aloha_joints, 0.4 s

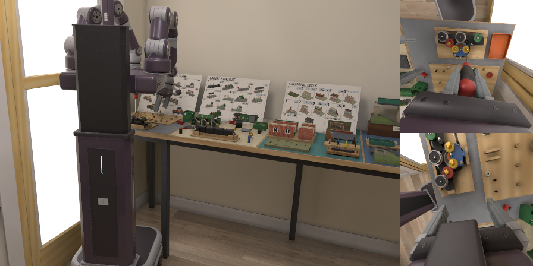R joints 4 20 60 92 78 18 -153, 367 -145 113, 9 29 -95, 96 -30 0, 94. L joints -25 28 32 88 0 32 1, 424 15 200, 0 0 -100, 42 91 0, 30. Torso joints 830. Base. Camera -1618 -545 507, 96 8 -26, 9 -100 3
[-0.444, 0.491, 0.560, 1.533, 0.001, 0.560, 0.010, 0.32, 0.070, 0.345, 1.047, 1.613, 1.357, 0.306, -2.677, 1.00, 0.830, 0.000, 0.000, 0.000]

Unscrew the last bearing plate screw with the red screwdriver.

[-0.442, 0.493, 0.566, 1.531, -0.007, 0.564, 0.992, 0.22, 0.070, 0.346, 1.045, 1.614, 1.356, 0.306, -2.675, 1.00, 0.830, 0.000, 0.000, 0.000]
